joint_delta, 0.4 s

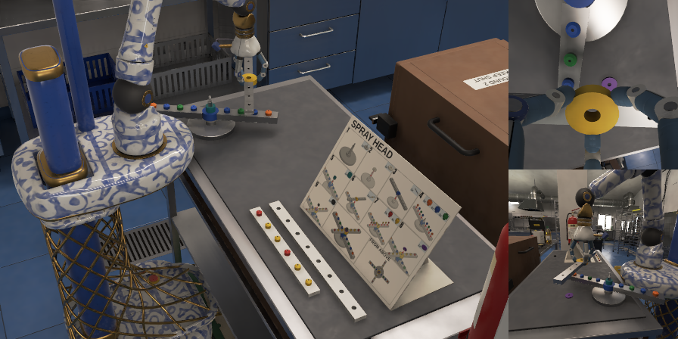R joints -34 16 -22 112 6 53 -29, 454 104 180, 2 -1 -100, 79 61 1, 47, tips 0 -29 146, 24 14 145, -33 18 146. Torso joints 577. Base. Camera -291 -1545 1206, 34 72 -61, 91 -43 0

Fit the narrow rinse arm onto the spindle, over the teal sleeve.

R417368516633434493713485t499513495i489494496m519487493 B500500500
